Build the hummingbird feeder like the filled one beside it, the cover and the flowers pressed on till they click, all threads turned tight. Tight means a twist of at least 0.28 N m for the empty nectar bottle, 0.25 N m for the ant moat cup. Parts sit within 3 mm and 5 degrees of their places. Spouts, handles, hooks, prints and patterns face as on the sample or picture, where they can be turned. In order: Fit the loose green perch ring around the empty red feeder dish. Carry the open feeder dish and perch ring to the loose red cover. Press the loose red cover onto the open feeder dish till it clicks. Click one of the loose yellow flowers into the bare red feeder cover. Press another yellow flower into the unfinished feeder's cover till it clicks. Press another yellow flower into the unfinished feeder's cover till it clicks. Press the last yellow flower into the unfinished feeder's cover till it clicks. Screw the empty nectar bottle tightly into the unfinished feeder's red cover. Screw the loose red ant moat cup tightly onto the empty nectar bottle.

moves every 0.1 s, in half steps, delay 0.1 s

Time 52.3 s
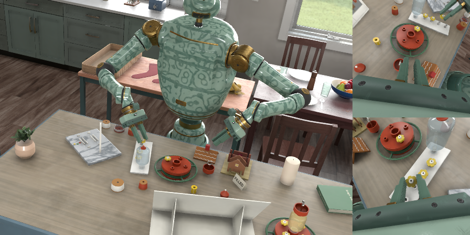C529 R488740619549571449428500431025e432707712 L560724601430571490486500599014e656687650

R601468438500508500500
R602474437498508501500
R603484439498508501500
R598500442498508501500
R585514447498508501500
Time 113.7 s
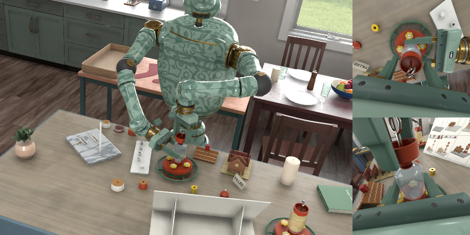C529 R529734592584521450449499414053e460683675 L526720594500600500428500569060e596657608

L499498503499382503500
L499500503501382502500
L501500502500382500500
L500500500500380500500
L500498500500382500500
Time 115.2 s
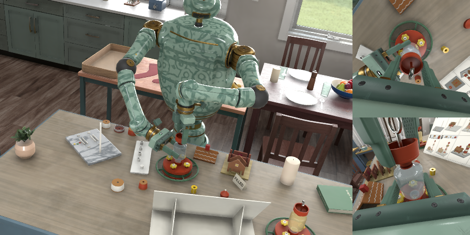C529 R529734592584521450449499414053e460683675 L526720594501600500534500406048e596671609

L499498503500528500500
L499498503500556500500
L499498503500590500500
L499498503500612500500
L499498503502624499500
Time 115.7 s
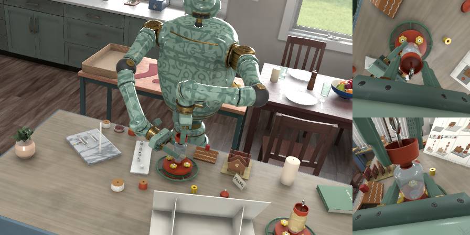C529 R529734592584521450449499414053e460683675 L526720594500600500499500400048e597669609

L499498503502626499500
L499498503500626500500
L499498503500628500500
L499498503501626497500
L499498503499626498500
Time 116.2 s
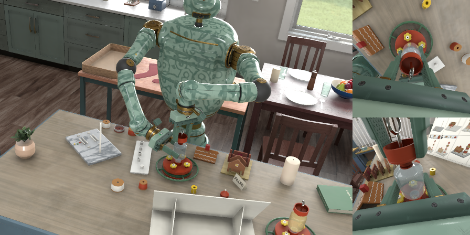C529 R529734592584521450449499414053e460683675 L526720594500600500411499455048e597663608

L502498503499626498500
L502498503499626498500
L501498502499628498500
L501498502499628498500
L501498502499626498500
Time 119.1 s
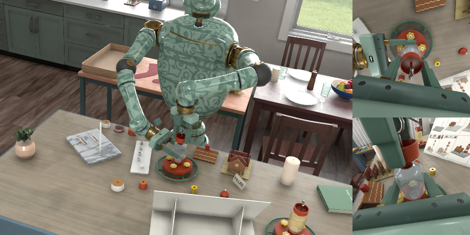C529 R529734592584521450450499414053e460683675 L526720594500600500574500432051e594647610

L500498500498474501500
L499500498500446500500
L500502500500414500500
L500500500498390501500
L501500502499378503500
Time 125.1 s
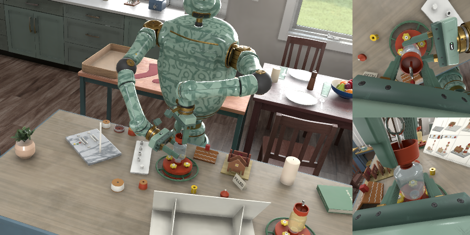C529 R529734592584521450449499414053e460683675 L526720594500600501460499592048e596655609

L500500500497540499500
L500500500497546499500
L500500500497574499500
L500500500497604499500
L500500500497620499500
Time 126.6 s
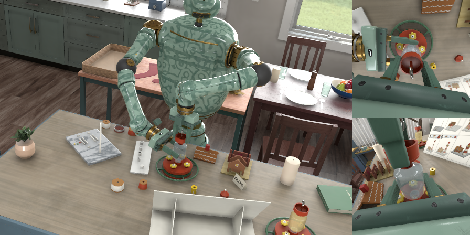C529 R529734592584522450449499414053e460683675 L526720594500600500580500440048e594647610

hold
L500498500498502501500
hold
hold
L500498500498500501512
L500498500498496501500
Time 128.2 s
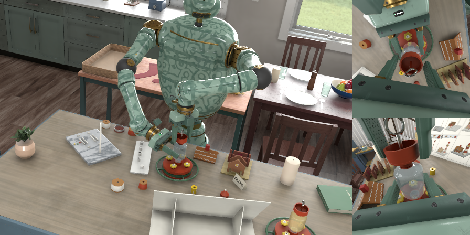C529 R529734592584522450449499414053e460683675 L526720594501600500578499563060e595650609

L501498502499376503500
L501500502501378502500
L500500500500378500500
L498500501500376500500
L498498501498376501500
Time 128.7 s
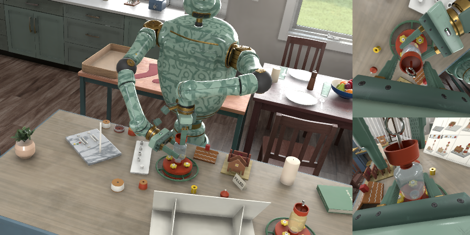C529 R529734592584522450449499414053e460683675 L526720594500600501478500598060e596654609

L501500502498378501500
L501500502499376503500
L500500500501374502500
L500500500501376502500
L500500500500378500500
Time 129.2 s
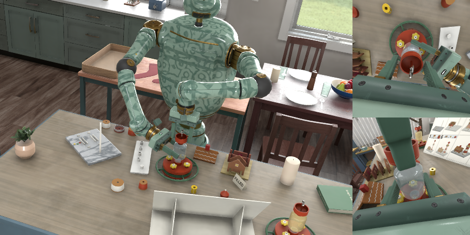C529 R529734592584522450449499414053e460683675 L526720594500600500403500523060e597659608

L501500502500376500500
L501500502500376500500
L501500502500374500500
L500498500500378500500
L498500501500378500500
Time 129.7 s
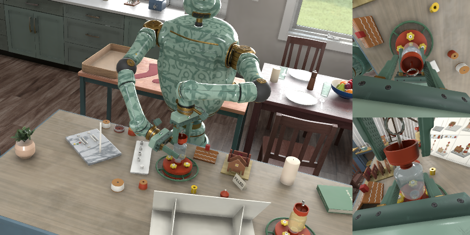C529 R529734592584522450449499414053e460683675 L526720594500600500436500423060e597664608

L498500501498380501500
L500500500498400501500
L501500502501424502485
L501500502501456502500
hold
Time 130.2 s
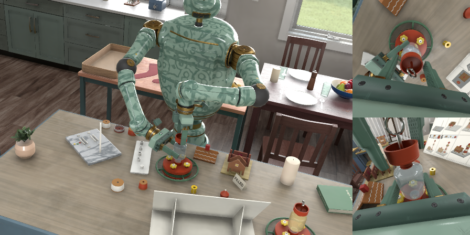C529 R529734592584522450449499414053e460683675 L526720594500600500525500403051e597669609

L499498503500498500496
L499498503500506500500
L499498503500528500496
L501498502500558500500
L501500502500590500500
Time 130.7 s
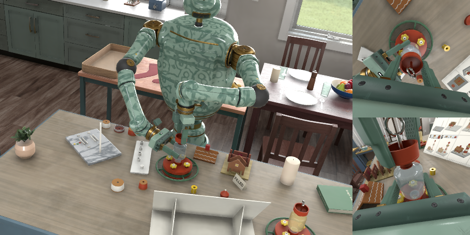C529 R529734592584521450449499414053e460683675 L526720594500600500526500403047e597670609

L501498502499612498500
L499498503499622498500
L500500500499626498500
L501498502499624498500
L501498502499624498500
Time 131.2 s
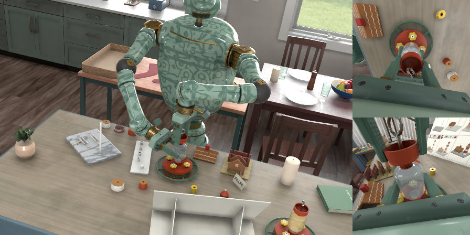C529 R529734592584521450449499414053e460683675 L526720594499600500436500423047e597664608

L501498502499624498500
L501498502499626498500
L501498502499624498500
L501498502499624498500
L500498500499624498500
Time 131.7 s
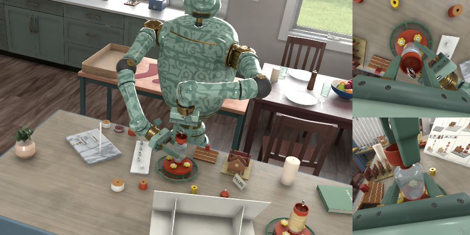C529 R529734592584521450449499414053e460683675 L526720594500600501403499523047e597659608

L500498500499624498500
L501498502499624498500
L501498502497620499500
L501498502497590499500
L500498500499560498500
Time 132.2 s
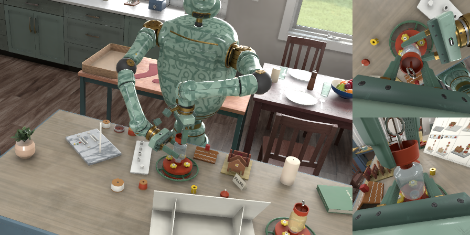C529 R529734592584521450450499414052e460683675 L526720594500600501477499597047e596654609

L500498500499544498500
L500498500498542501500
L501498502498542501500
L500498500497546499500
L500498500499572498500
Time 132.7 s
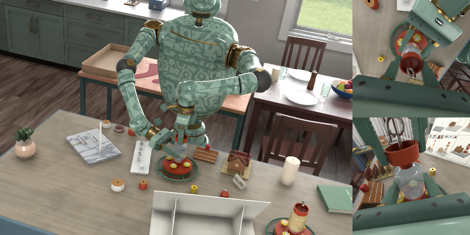C529 R529734592584522450449499414052e460683675 L526720594500600501522499598047e596653609

L502498499500604500500
L502498499498620501500
L500498500497624499500
L500498500497624499500
R500500500 L500500500500494500500
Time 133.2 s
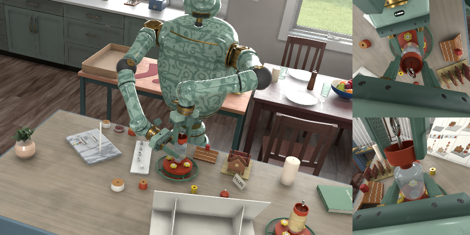C529 R529734592584522450449499414052e460683675 L526720594500600500589500545047e595650609

hold
hold
L501500502500502500495
hold
hold
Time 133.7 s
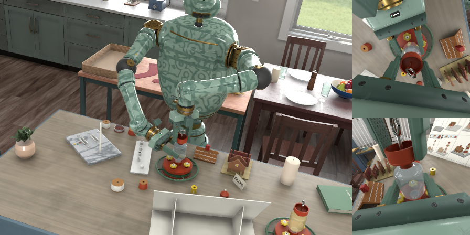C529 R529734592584521450449499414052e460683675 L526720594500600500588500548048e595650609

L501500502500508500500
L501500502501516502500
L500500500501522502500
L500500500500524500500
L500500500500524500500
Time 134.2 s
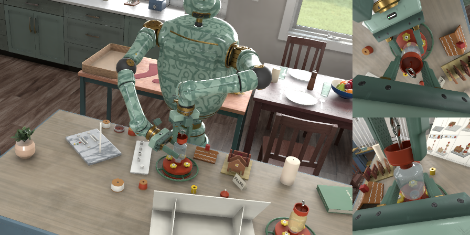C529 R529734592584522450449499414052e460683675 L526720594500600500592500540048e595649609

L501500502500524500500
L501500502500524500500
L501500502500524500500
L501500502500520500500
hold
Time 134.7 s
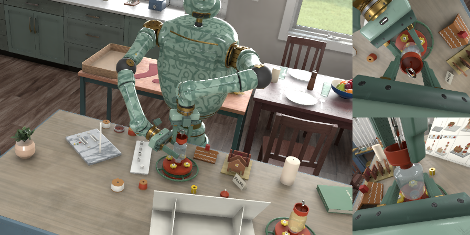C529 R529734592583521449448499415052e460683676 L526720594500600500597500522048e595649609

hold
R500500500500500500500 L500500500500500500500
hold
hold
hold
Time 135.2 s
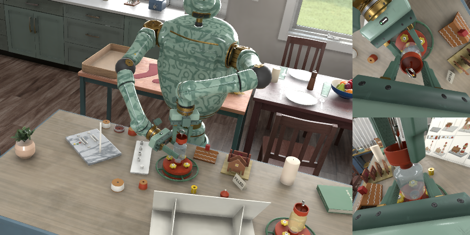C529 R529734591582521447446499416052e459683676 L526720594500600500598500520048e595649609

hold
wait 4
R500500500500500500530 L500500500500500500520
hold
hold
hold
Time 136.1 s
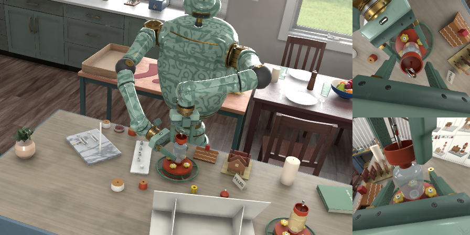C529 R529734591582521447446499416082e459683676 L526720593500600500598500520068e595649609

R497496506500498500500 L501490502500504500500
R483492515501492502500 L500476504500508500500
R466488525 L500454504500508500500
R446482534 L500428504
R430476543 L511416510
R417472552 L535422532
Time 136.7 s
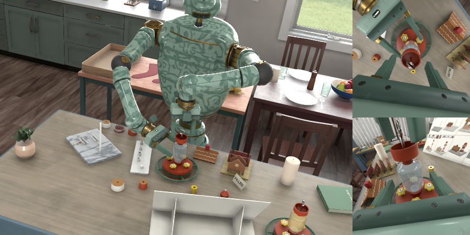C529 R523732596584522450449499414082e452679678 L526712594500600500599500516068e596644610

R415472553 L565442555
R422472549 L586464570
R437476539 L592484573
R456484528 L585494568
R473492518 L566496556
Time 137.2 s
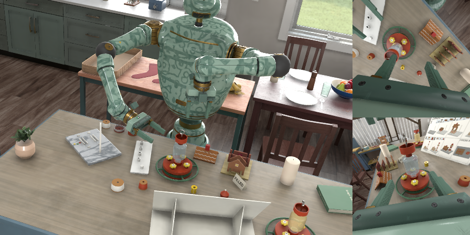C529 R502725607584522450449499414082e434670689 L542698607499600499599501516068e614638615

L547496540
L529498525
R500498500 L514500512
hold
hold
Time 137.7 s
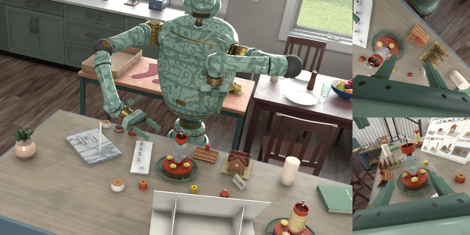C529 R499724610584522450449499414082e432669691 L553698617500600500599500516068e625639619

L500500500
hold
hold
hold
L500500500
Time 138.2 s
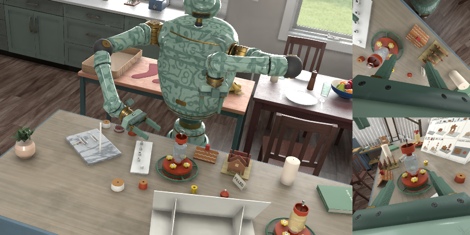C529 R499724610584522450449499414082e432669691 L553698616500600500599500516068e625639619

hold
L501500502
L501500502
hold
hold
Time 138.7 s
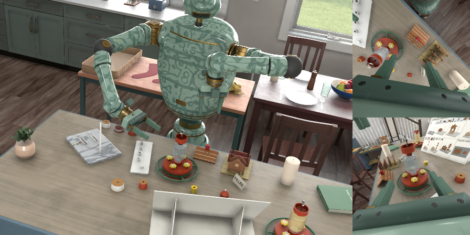C529 R499724610584522450449499414082e432669691 L553698616500600500599500516068e625639619

done
